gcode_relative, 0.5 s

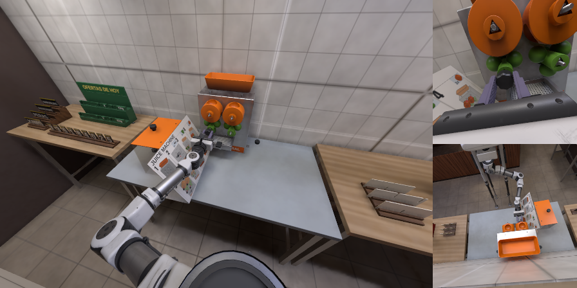R 886 229 229, 100 -2 1, -2 -100 1, 34. Base. Camera 252 21 716, 74 19 -65, 24 -97 0

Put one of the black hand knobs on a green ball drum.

G91 G1 X12.4 Y-0.8 Z0.4 A0.1 B-0.2 C0.0 S24.5
